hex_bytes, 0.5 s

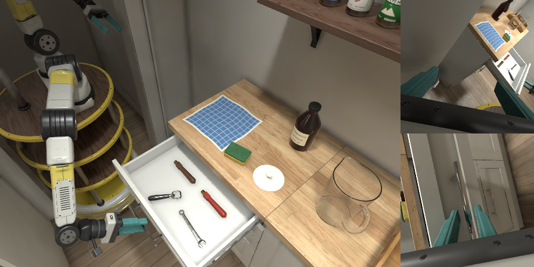R -245 983 401, 81 51 28, -41 85 -33, 30. L -467 655 1295, 69 57 -45, -26 -38 -89, 110. Camera 1018, -2 75 66, 100 2 0

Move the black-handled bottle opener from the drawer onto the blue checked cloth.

7F37D36DA7E37EA7C1ACE8007FF7FF8018007FF000
